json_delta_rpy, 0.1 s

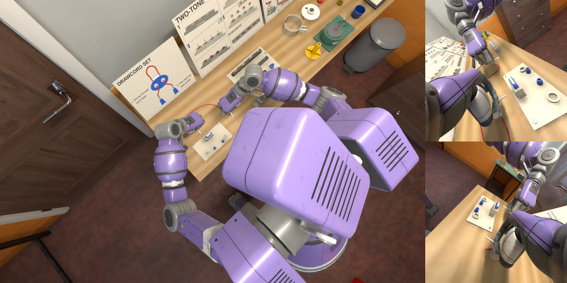R 421 -133 48, 0 0 -100, 17 99 0, 0, tips 17 38 107, 19 51 108, 6 45 64, -10 42 57. L 461 23 45, -1 0 -100, 1 100 0, 0, tips 18 -38 107, 20 -51 108, 6 -44 67, -10 -42 60. Base. Camera 229 145 1038, 14 -13 -98, -68 -73 0

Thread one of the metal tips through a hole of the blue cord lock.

{"right": {"position": {"x": 9.2, "y": -1.9, "z": 0.1}}, "left": {"position": {"x": -3.7, "y": -3.0, "z": -0.4}, "thumb": {"thumb_x": -0.8, "thumb_y": 1.0, "thumb_z": 0.0}}}
